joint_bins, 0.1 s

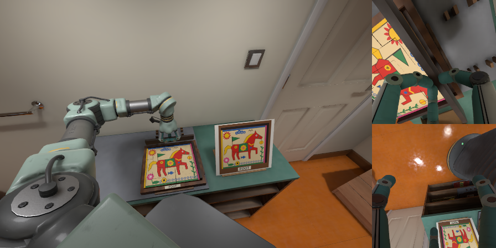R joints 115 85 -83 136 -120 142 90, 266 -382 1098, 0 0 -100, 0 100 0, 142, tips 0 -82 147, 71 41 147, -71 41 147. L joints 67 62 -77 102 -134 102 48, 463 371 857, 0 0 -100, 76 65 0, 8, tips 0 16 132, 6 -7 130, -7 -7 130. Torso joints 376. Base. Camera 95 44 1417, 63 39 -68, 52 -85 0

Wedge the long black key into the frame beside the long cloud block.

128 128 128 128 128 128 128 255 128 128 128 128 128 128 128 128 128 126 128 128 127 129 126 127 0 128 128 128 128 128 128 128 128 128 128 128 128 128
